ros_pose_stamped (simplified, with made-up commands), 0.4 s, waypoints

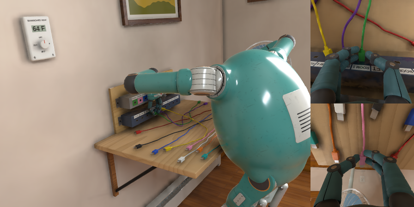R 382 -412 41, 7 -11 -99, 91 41 2, 8, tips 0 -13 145, 12 11 146, -12 14 147. L 578 105 73, 13 -7 -99, -21 97 -10, 15, tips 0 16 145, 12 -15 146, -12 -17 146. Base. Camera -639 984 553, 78 -57 -27, -61 -79 -9
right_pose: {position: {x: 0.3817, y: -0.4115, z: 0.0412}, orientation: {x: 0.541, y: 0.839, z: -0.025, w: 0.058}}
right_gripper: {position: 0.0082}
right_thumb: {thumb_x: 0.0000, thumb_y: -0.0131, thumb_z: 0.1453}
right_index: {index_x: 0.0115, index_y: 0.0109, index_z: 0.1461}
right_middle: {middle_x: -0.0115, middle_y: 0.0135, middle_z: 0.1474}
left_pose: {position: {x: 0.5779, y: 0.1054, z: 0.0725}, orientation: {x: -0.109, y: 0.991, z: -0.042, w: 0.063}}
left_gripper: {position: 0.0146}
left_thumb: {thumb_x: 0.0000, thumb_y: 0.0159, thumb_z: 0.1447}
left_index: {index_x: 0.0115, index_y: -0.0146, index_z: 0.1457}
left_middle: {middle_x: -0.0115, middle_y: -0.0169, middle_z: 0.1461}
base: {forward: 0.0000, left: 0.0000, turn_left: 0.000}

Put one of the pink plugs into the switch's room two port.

right_pose: {position: {x: 0.4529, y: -0.3451, z: 0.0442}, orientation: {x: 0.372, y: 0.926, z: -0.015, w: 0.061}}
right_gripper: {position: 0.0000}
right_thumb: {thumb_x: 0.0000, thumb_y: 0.0028, thumb_z: 0.1385}
right_index: {index_x: 0.0115, index_y: -0.0006, index_z: 0.1415}
right_middle: {middle_x: -0.0115, middle_y: -0.0012, middle_z: 0.1418}
left_pose: {position: {x: 0.5320, y: 0.1217, z: 0.1067}, orientation: {x: -0.164, y: 0.984, z: -0.028, w: 0.062}}
left_gripper: {position: 0.0300}
left_thumb: {thumb_x: 0.0000, thumb_y: 0.0247, thumb_z: 0.1458}
left_index: {index_x: 0.0115, index_y: -0.0231, index_z: 0.1469}
left_middle: {middle_x: -0.0115, middle_y: -0.0233, middle_z: 0.1465}
base: {forward: 0.0001, left: 0.0000, turn_left: 0.000}
